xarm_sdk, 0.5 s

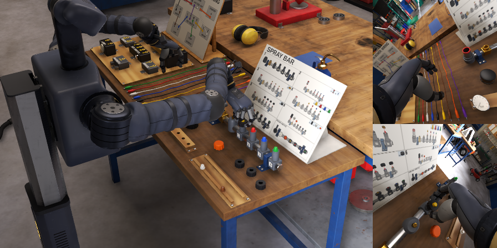R 616 -12 953, 1 1 -100, 36 -93 0, 27, tips 13 25 124, 23 67 125, 6 67 125, -10 42 56, -22 41 51. L 496 328 1062, 0 0 -100, -98 -18 0, 60, tips 15 -9 124, 24 -84 125, 6 -85 126, -10 -40 66, -21 -39 60. Base. Camera -232 -1348 1985, 35 76 -55, 89 -45 -5
right.set_servo_cartesian([615.7, -11.5, 952.6, -179.8, -0.6, 21.1])
right.set_gripper_position(237)
right.move_thumb(12.6, 25.5, 124.3)
right.move_index(23.2, 67.4, 125.0)
right.move_middle(6.2, 67.1, 125.1)
right.move_ring(-9.9, 41.7, 56.3)
right.move_little(-21.7, 41.4, 50.9)
left.set_servo_cartesian([495.8, 327.7, 1061.9, -179.8, 0.0, -79.5])
left.set_gripper_position(534)
left.move_thumb(14.7, -9.0, 124.4)
left.move_index(23.9, -84.0, 125.4)
left.move_middle(5.9, -84.6, 125.5)
left.move_ring(-10.3, -40.2, 66.2)
left.move_little(-21.2, -39.5, 59.8)
base.move(0.0, 0.0, 0.0)

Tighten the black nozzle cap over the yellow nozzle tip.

right.set_servo_cartesian([616.7, -11.5, 952.8, -179.6, -0.1, 59.1])
right.set_gripper_position(300)
right.move_thumb(13.0, 20.9, 124.5)
right.move_index(23.3, 69.6, 125.1)
right.move_middle(6.2, 69.7, 125.3)
right.move_ring(-9.7, 40.1, 56.4)
right.move_little(-21.7, 40.4, 51.9)
left.set_servo_cartesian([496.2, 327.2, 1061.9, -179.8, -0.1, -79.5])
left.set_gripper_position(532)
left.move_index(23.9, -84.2, 125.4)
left.move_middle(5.9, -84.7, 125.5)
left.move_ring(-10.3, -40.2, 66.1)
left.move_little(-21.7, -39.3, 59.2)
base.move(-0.1, 0.0, 0.0)
